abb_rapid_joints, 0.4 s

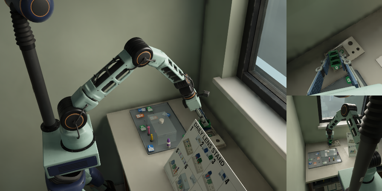R joints -3 50 14 91 -60 26 -101, 682 88 93, 44 -13 -89, -29 -96 0, 37. Torso joints 386. Base. Camera 63 -978 1110, 22 79 -58, 96 -29 -4
MoveAbsJ [-3.5,50.1,13.9,91.3,-59.8,26.3,-101.2], vmax, fine, tool0;
g_MoveTo 36.8;
Set_torso [385.9];
Set_base [0.0,0.0,0.0];

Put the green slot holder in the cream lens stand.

MoveAbsJ [10.1,51.1,21.0,94.3,-62.9,17.7,-122.9], vmax, fine, tool0;
g_MoveTo 31.4;
Set_base [-0.1,0.0,0.0];
